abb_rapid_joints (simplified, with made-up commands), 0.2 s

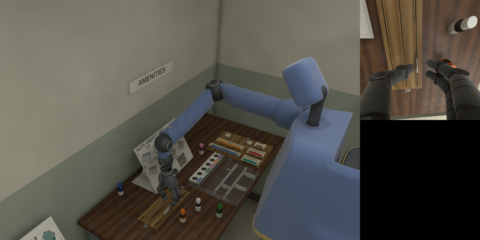R joints 88 17 -109 101 -71 -2 -2, 662 34 90, -7 0 -100, -99 7 7, 30, tips 0 -27 176, 15 25 178, -15 25 178. Torso joints 872. Base. Camera -95 1083 1365, 47 -72 -52, -84 -55 0
MoveAbsJ [88.3,16.7,-109.0,101.5,-71.5,-1.8,-1.7], v10, fine, tool0;
g_MoveTo 29.6;
Set_thumb [0.0,-26.7,176.3];
Set_index [15.2,25.3,178.0];
Set_middle [-15.2,25.4,178.0];
Set_torso [872.0];
Set_base [0.0,0.0,0.0];

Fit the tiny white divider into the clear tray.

MoveAbsJ [87.8,15.2,-109.5,99.4,-70.7,-2.0,-5.7], v100, fine, tool0;
g_MoveTo 30.2;
Set_thumb [0.0,-27.5,176.9];
Set_index [15.2,25.5,177.3];
Set_middle [-15.2,25.6,177.3];
